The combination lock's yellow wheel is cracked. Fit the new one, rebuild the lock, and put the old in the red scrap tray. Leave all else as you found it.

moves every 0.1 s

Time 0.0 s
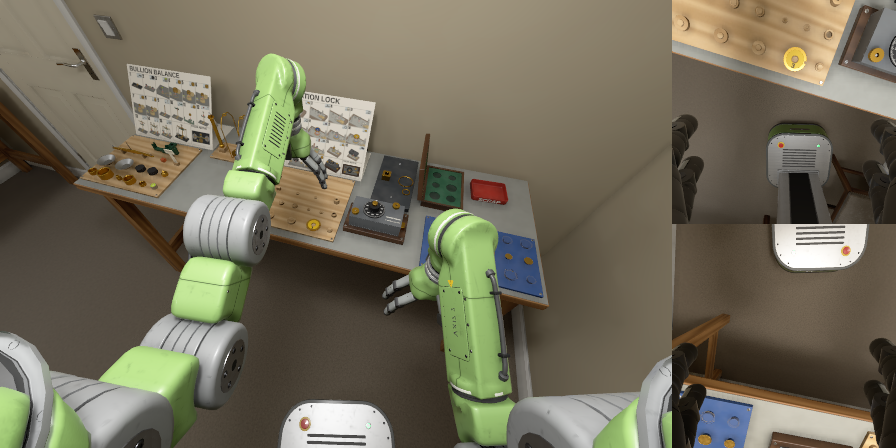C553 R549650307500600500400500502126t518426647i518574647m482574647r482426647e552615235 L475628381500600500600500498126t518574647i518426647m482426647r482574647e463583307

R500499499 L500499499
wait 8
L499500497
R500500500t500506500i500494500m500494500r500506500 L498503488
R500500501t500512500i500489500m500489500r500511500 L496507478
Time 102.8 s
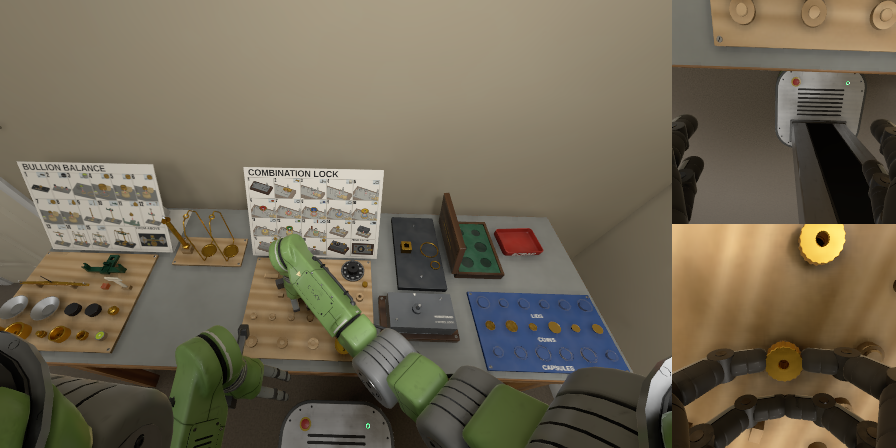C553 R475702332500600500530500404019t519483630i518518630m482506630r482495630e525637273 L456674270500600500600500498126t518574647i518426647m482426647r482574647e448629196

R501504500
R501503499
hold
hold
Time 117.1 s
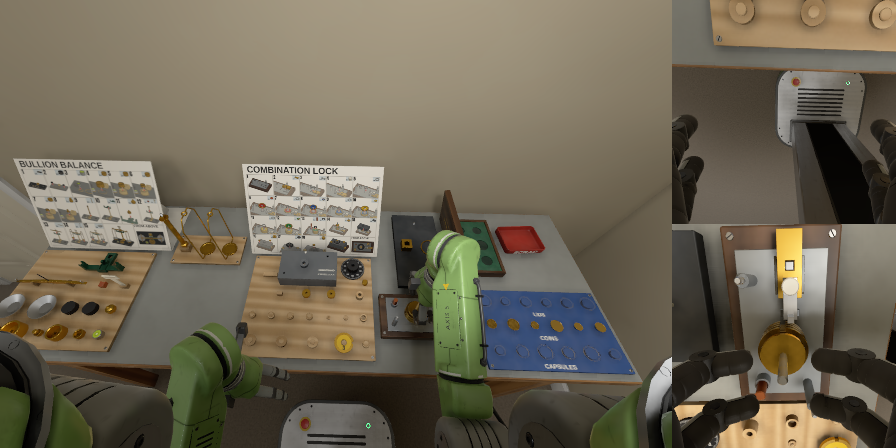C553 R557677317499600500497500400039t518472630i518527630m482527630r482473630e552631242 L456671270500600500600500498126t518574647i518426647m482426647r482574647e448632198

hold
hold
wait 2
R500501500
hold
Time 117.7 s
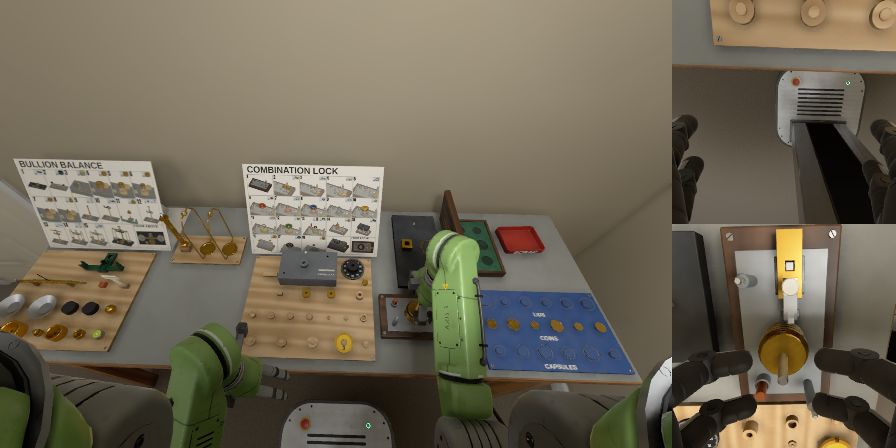C553 R557677317500600500497500400041t518472630i518528630m482528631r482472630e552631242 L456671270500600500600500498126t518574647i518426647m482426647r482574647e448632198

hold
hold
R500504500
R500510500
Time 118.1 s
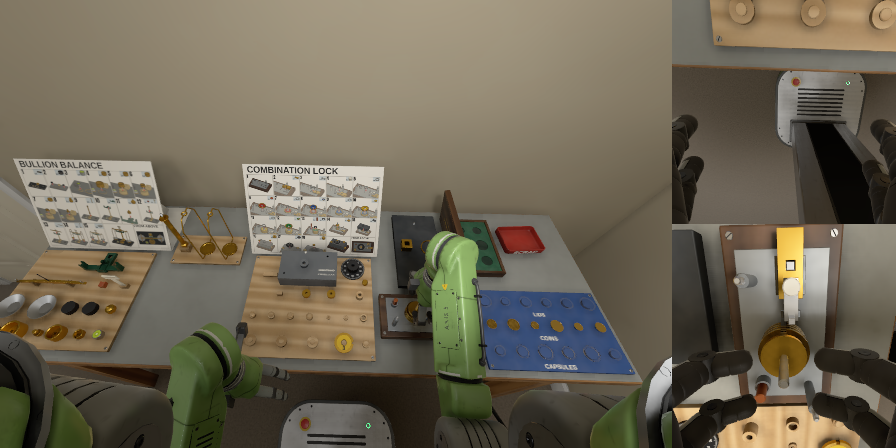C553 R557679317500600500497500400041t518472630i518528630m482528631r482472630e552632242 L456671270500600500600500498126t518574647i518426647m482426647r482574647e448632198

R500517500
R500522500t500504500i500498500m500497500r500503500
R500520500t500509500i500492500m500492500r500508500
R500515500t500503500i500497500m500497500r500503500
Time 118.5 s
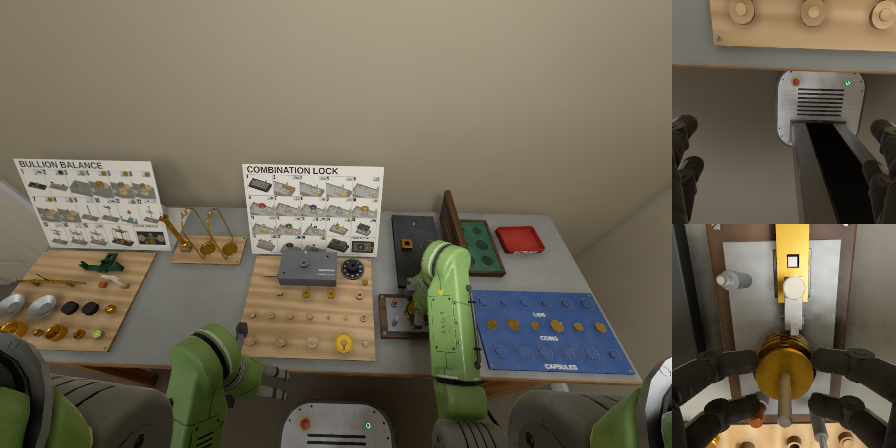C553 R557687317500600500497500400031t518478630i518524630m482524631r482476630e552635242 L456671270500600500600500498126t518574647i518426647m482426647r482574647e448632198

R500508499t500501500i500497499m500497499r500503499
Rt500502498i500495497m500494497r500505497
Rt500505498i500493497m500493497r500507497
Rt500504499i500495499
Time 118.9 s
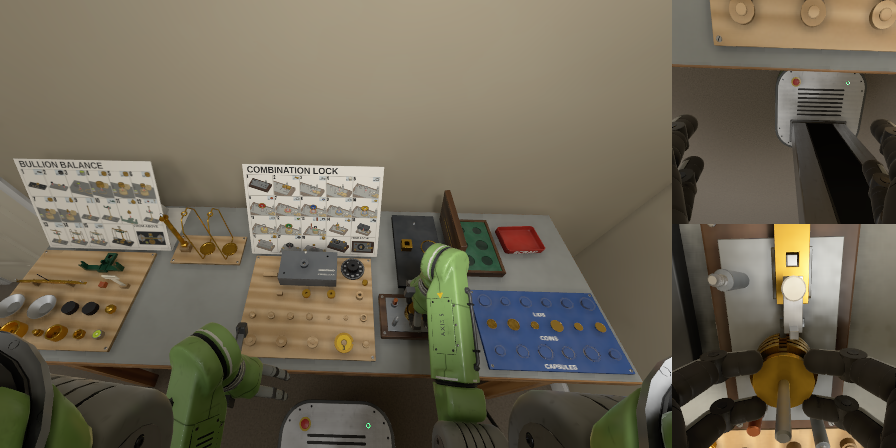C553 R557689317500600500497500400026t518479629i518521629m482521629r482479629e552635241 L456671270500600500600500498126t518574647i518426647m482426647r482574647e448632198

Rr500505499
Rt500502500i500497500m500497499r500503500
Ri500497499
R500500500r500503499
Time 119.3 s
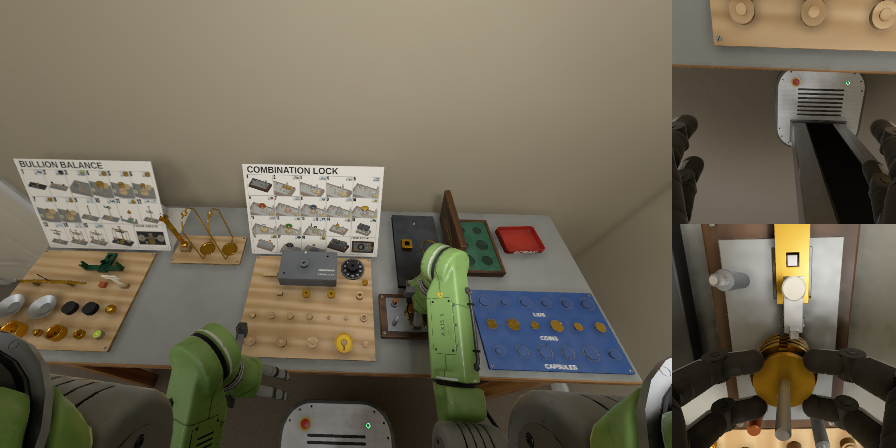C553 R557688317500600500497500400026t518479630i518521629m482521629r482479630e552635241 L456671270500600500600500498126t518574647i518426647m482426647r482574647e448632198

R500499500
R500490500
R498480501
R490478504
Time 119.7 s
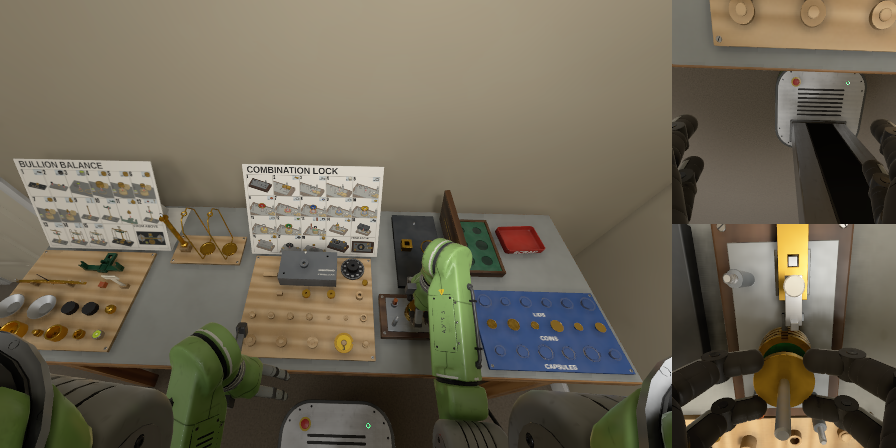C553 R556683318500600500497500400026t518479630i518521629m482521629r482479630e552634242 L456671270500600500600500498126t518574647i518426647m482426647r482574647e447632198

R479482508
R467490513
R459498516t500503498i500496498m500496499r500504498
R457506517i500495498m500495499r500505498
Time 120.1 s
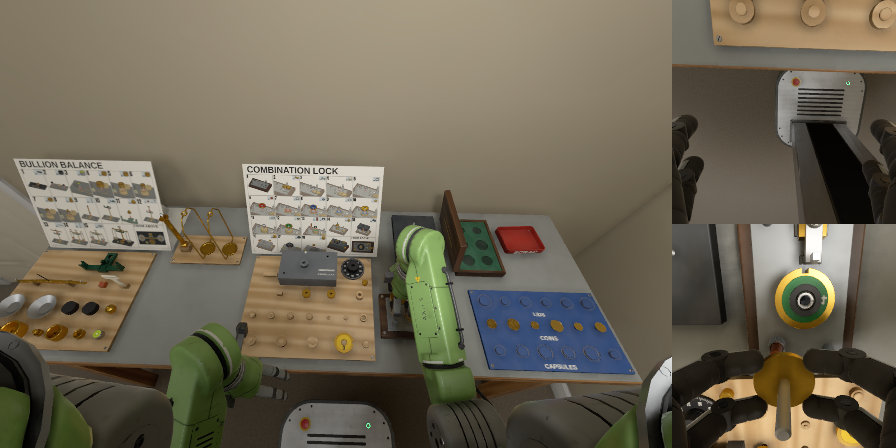C553 R541680324501600500497500400025t518480630i518521629m482521629r482479629e551633248 L456671270500600500600500498126t518574647i518426647m482426647r482574647e447632198

R457510518t500504498i500494497m500494498r500506497
R459514517
R461517515
R468520512
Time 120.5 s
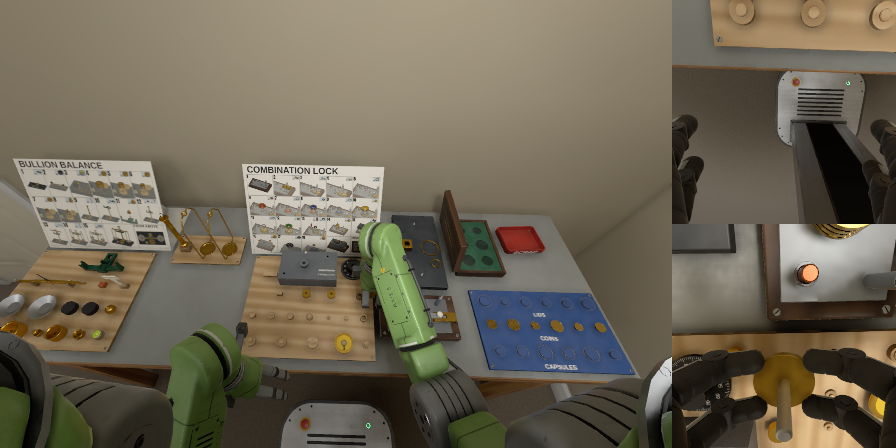C553 R524687330501600499497499400025t519480629i518521629m482520629r482480629e547635257 L456671270500600500600500498126t518574647i518426647m482426647r482574647e448632197

R478520509
R489515504
R497509501
hold
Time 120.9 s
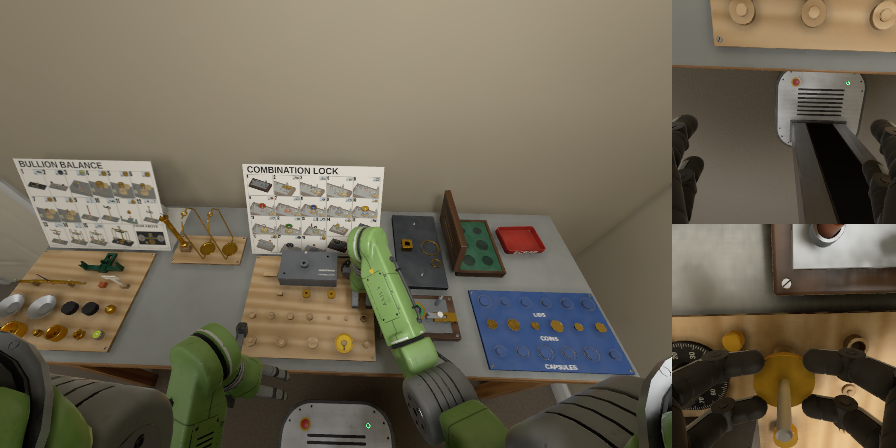C553 R519693332500600500497500400025t519480629i518521629m482520629r482480629e545637260 L456671270500600500600500498126t518574647i518426647m482426647r482574647e448632197

hold
R501500499
hold
hold
